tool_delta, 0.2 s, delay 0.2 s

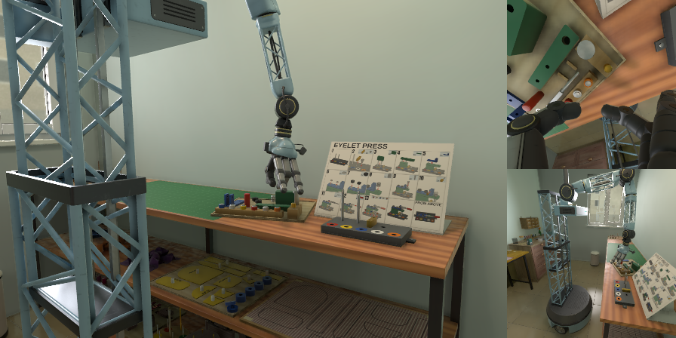R 76 216 1222, -14 99 -6, 37 0 -93, 31, tips 0 -29 158, 30 119 162, 0 26 160, -30 120 161. Base. Camera 332, 0 12 99, 100 1 0

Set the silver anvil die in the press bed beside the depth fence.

R484471530498498486501t500500500i500504496m500501500r500504496
